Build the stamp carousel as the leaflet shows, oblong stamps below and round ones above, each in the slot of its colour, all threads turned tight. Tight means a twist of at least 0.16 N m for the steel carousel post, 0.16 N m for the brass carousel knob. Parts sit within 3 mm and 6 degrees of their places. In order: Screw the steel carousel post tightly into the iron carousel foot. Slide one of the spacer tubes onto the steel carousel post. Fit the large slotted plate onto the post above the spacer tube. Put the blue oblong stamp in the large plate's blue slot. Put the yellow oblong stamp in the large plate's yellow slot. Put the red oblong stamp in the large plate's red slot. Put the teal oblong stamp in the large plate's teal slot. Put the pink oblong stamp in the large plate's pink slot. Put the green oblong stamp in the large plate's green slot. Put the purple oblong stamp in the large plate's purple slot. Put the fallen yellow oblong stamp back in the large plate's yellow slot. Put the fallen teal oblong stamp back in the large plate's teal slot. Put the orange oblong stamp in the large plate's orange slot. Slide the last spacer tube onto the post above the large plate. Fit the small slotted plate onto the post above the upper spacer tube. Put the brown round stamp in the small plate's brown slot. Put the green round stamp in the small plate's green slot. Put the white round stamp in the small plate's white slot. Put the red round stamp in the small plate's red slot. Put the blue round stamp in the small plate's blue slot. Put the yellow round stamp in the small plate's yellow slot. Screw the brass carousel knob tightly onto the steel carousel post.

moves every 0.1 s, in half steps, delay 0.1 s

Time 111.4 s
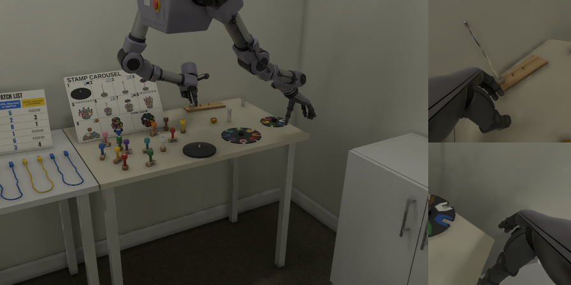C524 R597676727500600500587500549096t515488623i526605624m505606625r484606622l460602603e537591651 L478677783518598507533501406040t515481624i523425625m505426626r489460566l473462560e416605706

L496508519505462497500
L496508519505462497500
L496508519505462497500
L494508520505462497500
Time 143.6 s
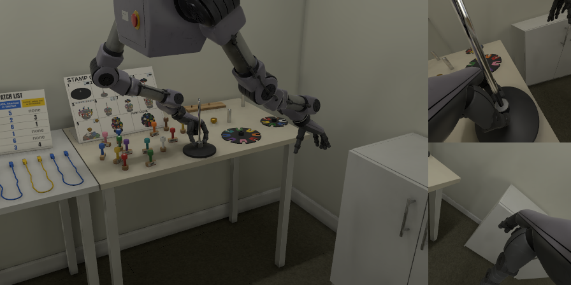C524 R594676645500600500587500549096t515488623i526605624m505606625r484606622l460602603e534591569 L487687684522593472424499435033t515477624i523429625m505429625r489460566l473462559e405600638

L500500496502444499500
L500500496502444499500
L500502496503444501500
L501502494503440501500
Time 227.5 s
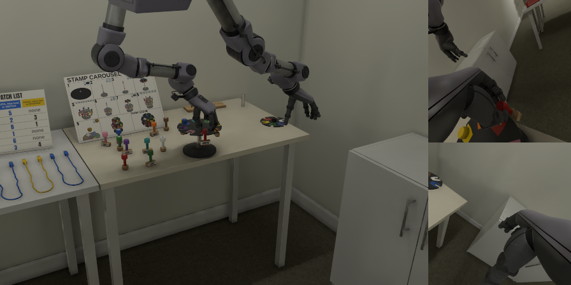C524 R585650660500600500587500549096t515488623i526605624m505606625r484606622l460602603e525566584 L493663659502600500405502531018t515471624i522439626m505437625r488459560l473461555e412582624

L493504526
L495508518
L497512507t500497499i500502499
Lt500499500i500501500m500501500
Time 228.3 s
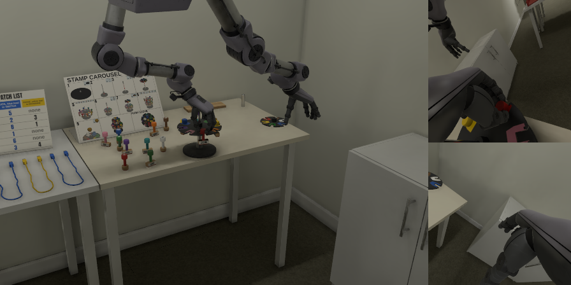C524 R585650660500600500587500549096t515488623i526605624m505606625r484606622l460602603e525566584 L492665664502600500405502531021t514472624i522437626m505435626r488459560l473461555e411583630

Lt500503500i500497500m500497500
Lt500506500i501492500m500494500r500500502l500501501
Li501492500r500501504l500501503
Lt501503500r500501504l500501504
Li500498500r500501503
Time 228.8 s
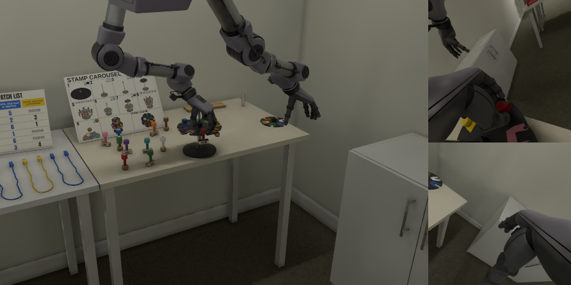C524 R585650660500600500587500549096t515488623i526605624m505606625r484606622l460602603e525566584 L492665664502600500405502531029t514476624i522432626m505431626r489459561l473461555e411583630

Lr500500502
Ll500500501
hold
Lr500500501
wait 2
L500476500
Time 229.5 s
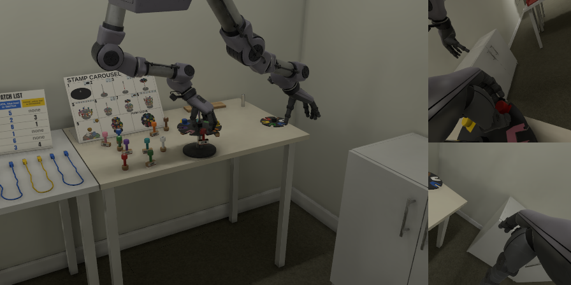C524 R585650660500600500587500549096t515488623i526605624m505606625r484606622l460602603e525566584 L492665664502600500405502531034t515478624i523429626m505429626r489460566l473462559e411583630

L496456500500502500500
L470458505500508500500
L440478510500516500500
L411498517500524500500
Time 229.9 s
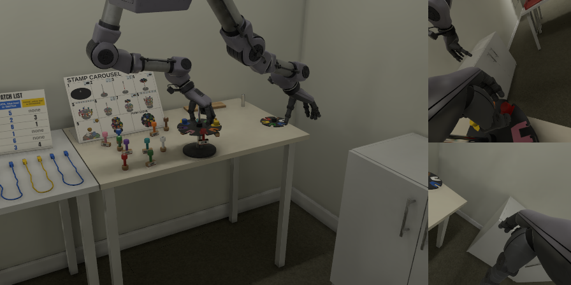C524 R585650660500600500587500549096t515488623i526605624m505606625r484606622l460602603e525566584 L488658665503600500406502535034t515478624i523429626m505429626r489460566l473462559e406581630

L399512520498528501500
L396520526499528503500
L398522530501528502500
L401524530500530500500
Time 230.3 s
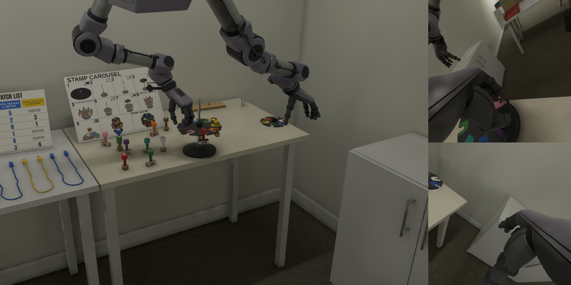C524 R585650660500600500587500549096t515488623i526605624m505606625r484606622l460602603e525566584 L467660670501600500415501553034t515478624i523429626m505429626r489460566l473462559e391573644

L399524531498530501500
L400524533499528503500
L403524534499528503500
L418520528501524502500
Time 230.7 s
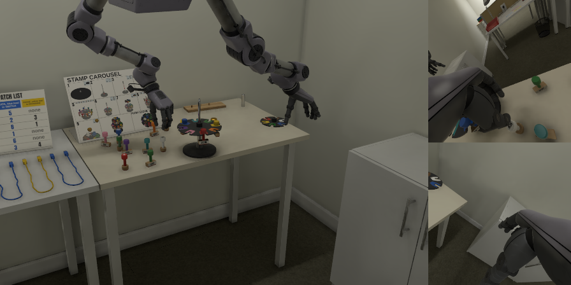C524 R585650660500600500587500549096t515488623i526605624m505606625r484606622l460602603e525566584 L445666676501600500428501570034t515478624i523429626m505429626r489460566l473462559e383564658

L439514520501518502500
L468508509
hold
L500500500
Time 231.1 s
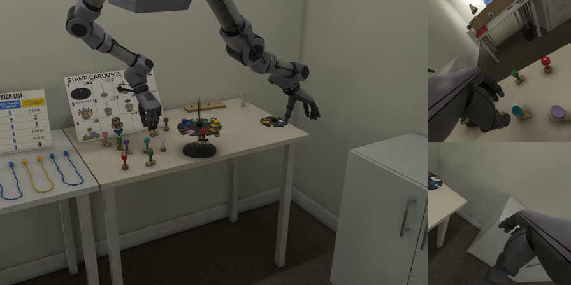C524 R585650660500600500587500549096t515488623i526605624m505606625r484606622l460602603e525566584 L434668680500600500436500577034t515478624i523429626m505429626r489460566l473462559e381561663

hold
L500504500
L496520498
L491540494500498500500
L489548490498496501500
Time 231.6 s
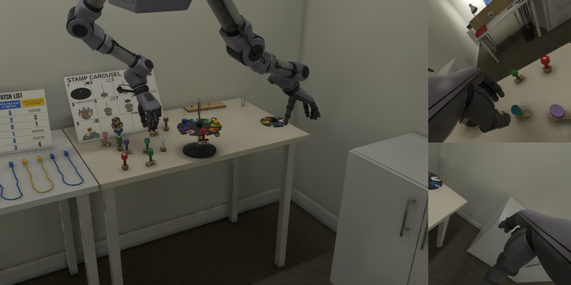C524 R585650660500600500587500549096t515488623i526605624m505606625r484606622l460602603e525566584 L434670680500600500436500577034t515478624i523429626m505429626r489460566l473462559e382562663

L492548491
L497542495500498500500
L499532498
L500516500
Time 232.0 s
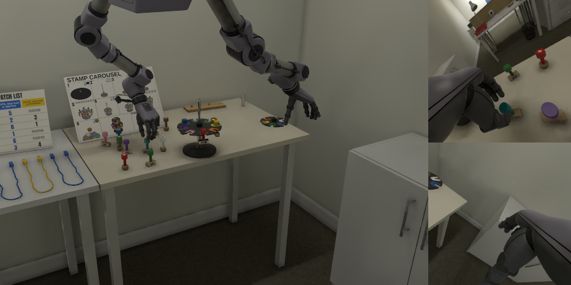C524 R585650660500600500587500549096t515488623i526605624m505606625r484606622l460602603e525566584 L432680678500600499435500576034t515478624i523429626m505429626r489460566l473462559e389569659

L500504500
hold
Lt500499501i500503500m500502500
Lt500496501i499506500m500506500
Lt500495500
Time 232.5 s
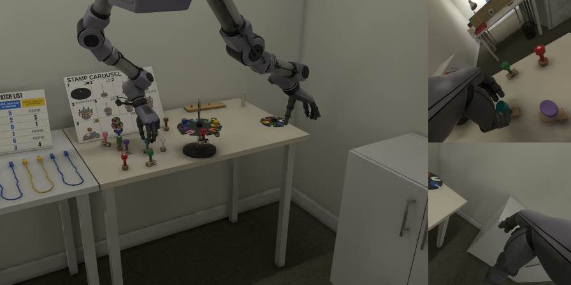C524 R585650660500600500587500549096t515488623i526605624m505606625r484606622l460602603e525566584 L432682678500600500434500575034t515478624i523429626m505429626r489460566l473462559e391570659

Lt500494500i499506500m500506500
Lt500494500i499506500m500506500
Lt500495500i499506500m500506500
Lt500499500i499506500m500501500
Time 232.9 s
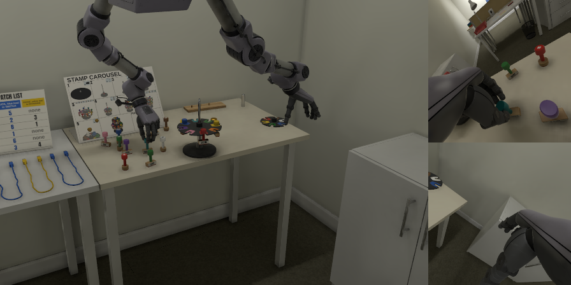C524 R585650660500600500587500549096t515488623i526605624m505606625r484606622l460602603e525566584 L432682678500600500434500575021t515472625i522437626m505436626r489460566l473462559e391570659

Lt500497499i500502499m500502499
Lt500491498i500503499m500504498r500500499
Lt501486496i500504498m500506497r500500497l500500497
Lt501489497m500505498
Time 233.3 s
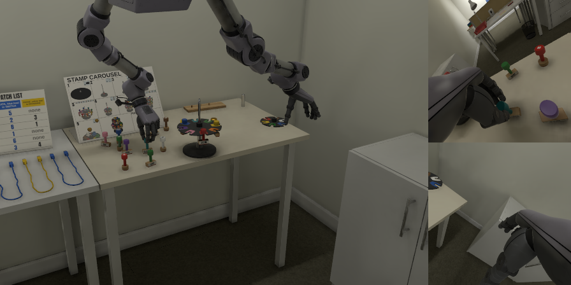C524 R585650660500600500587500549096t515488623i526605624m505606625r484606622l460602603e525566584 L432682678500600500434500575019t515472625i522439626m505438626r489460566l473462559e391570659

Lr500500497
Lt501491498r500500497l500500498
Ll500500498
Lr500500497l500500498
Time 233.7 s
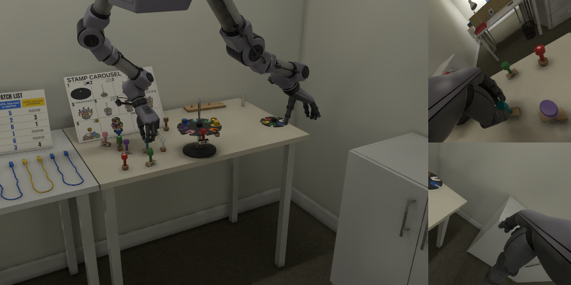C524 R585650660500600500587500549096t515488623i526605624m505606625r484606622l460602603e525566584 L432682678500600500434500575017t515470624i522439625m505438626r489460562l473462556e391570659

L500496500
L498478501t501492498i500504499r500499497l500499498
L502458506t501493498i500503499m500504498
L520454532500502500500r500498499
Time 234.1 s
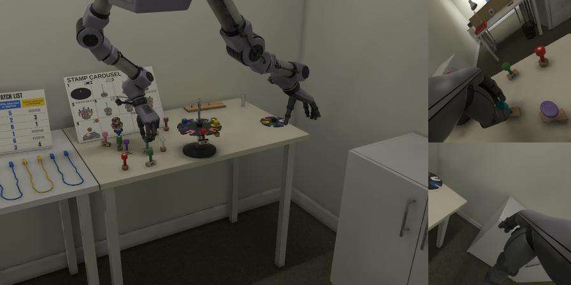C524 R585650660500600500587500549096t515488623i526605624m505606625r484606622l460602603e525566584 L432680678500600500434500575017t515471625i522439625m505438626r489460559l473462554e389569659

L543462560t501494499m500504499
L561472580500502500500r500500501l500500501
L563478583500504500500m500503499
L565480579
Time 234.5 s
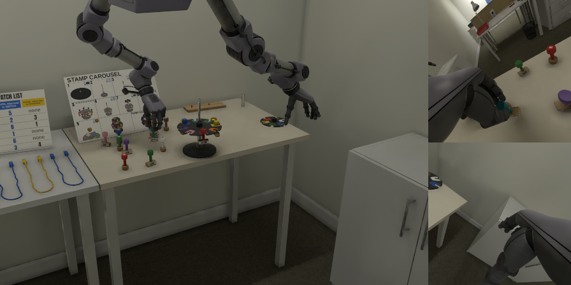C524 R585650660500600500587500549096t515488623i526605624m505606625r484606622l460602603e525566584 L440672689500600500435500576018t515471625i522439625m505438626r488458558l473461553e390567667

L572478575500502500500r500500501l500500501
L583478563500504500500t500494498i500502499
L589480550r500500501
L596480536502504499500
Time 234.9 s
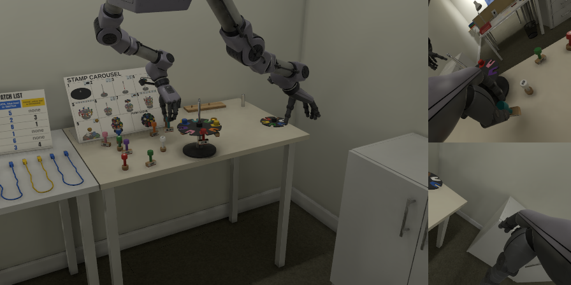C524 R585650660500600500587500549096t515488623i526605624m505606625r484606622l460602603e525566584 L455667705500600499437500578018t515471625i522439625m505438626r488459559l473461554e405571675

L596482524
L582486514500502500500
L562488508
L535492503501502502500
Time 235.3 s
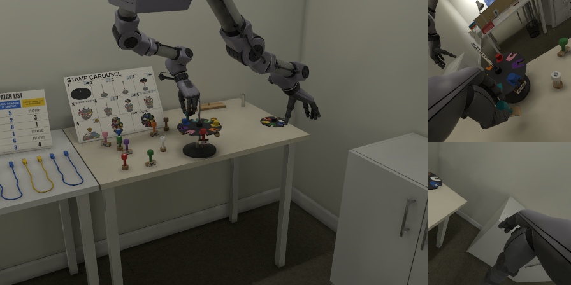C524 R585650660500600500587500549096t515488623i526605624m505606625r484606622l460602603e525566584 L475664711500600500439500579018t515471624i522439625m505438626r488459560l473461554e421575677

hold
hold
hold
hold
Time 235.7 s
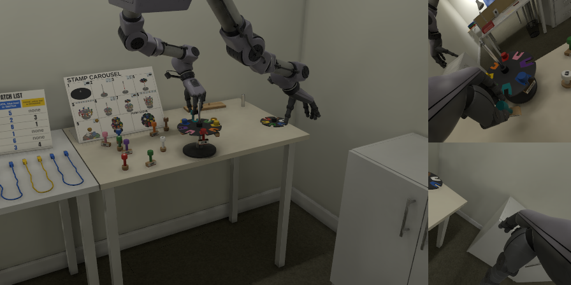C524 R584650660500600500587500549096t515488623i526605624m505606625r484606622l460602603e525566584 L479663711499600500440500580018t515471624i522439625m505438626r488459560l473461554e425575677

hold
L503502482502498496500
L506504465503496493500
L507506460
L508504469
